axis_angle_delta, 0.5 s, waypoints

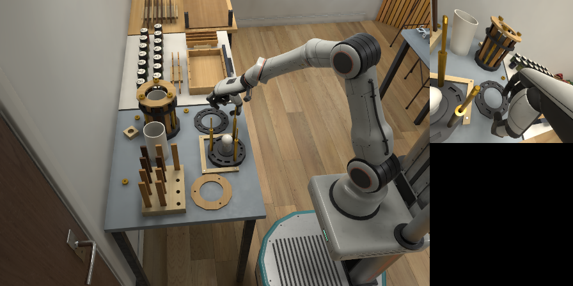R 453 -497 909, 3 -1 -100, 87 -50 3, 29, tips 22 31 162, 23 100 156, 9 62 105, -14 57 93, -30 55 84. Base. Camera 606 531 1950, -7 -63 -77, -99 11 0

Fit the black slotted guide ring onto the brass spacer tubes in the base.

position: 0.0 -0.1 -6.3; rotation: -0.85 -0.42 -0.32 0.5; gripper: 2.8; thumb: 0.1 0.1 -0.7; index: 0.0 0.1 0.0; middle: 0.0 0.1 0.0; ring: 0.0 0.0 0.1; little: 0.0 0.0 0.1
base: 0.0 0.0 0.0
